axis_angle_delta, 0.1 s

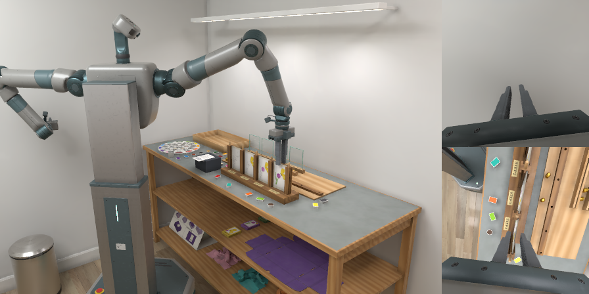R 67 -741 179, -1 0 -100, 71 -70 -1, 26. L 361 651 295, 87 50 4, 50 -87 -1, 22. Base. Camera -1623 -721 774, 94 15 -30, 15 -99 -2

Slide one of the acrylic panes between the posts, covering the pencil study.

right position: 0.0 0.0 5.1
left position: 0.0 0.0 0.0; rotation: -0.98 -0.18 0.00 0.1
base: 0.0 0.0 0.0
